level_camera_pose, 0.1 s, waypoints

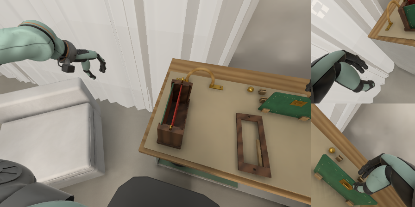R 511 387 300, -1 100 0, 29 0 96, 22, tips 13 22 105, 17 56 106, 3 57 105. L -230 351 391, 1 100 1, -54 1 -84, 29, tips 13 -19 105, 20 -60 105, 6 -60 105. Base. Head 16 47. Camera 540, -3 82 57, 100 4 0
R628597325499600500529500596022t500500500i500500500m500500500 L443588348501600501446501416029t500500500i500500500m500500500 B500500500 E500500

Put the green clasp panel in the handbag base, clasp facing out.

R628598325500600500529500596023 L443588348500600500446500416028 B500501500
